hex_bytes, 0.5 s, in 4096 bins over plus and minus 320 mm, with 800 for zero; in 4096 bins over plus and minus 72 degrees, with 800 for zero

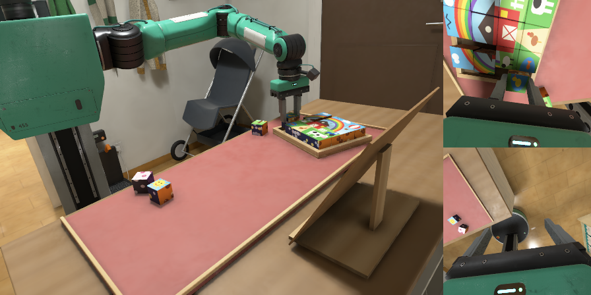R -500 55 373, 0 100 0, -89 0 -46, 110. L 183 319 904, 0 100 1, -92 0 -39, 39. Base. Camera 385, -4 41 91, 99 11 0

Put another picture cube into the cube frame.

8008008008008008000007FF84184D800800800AE1800800800
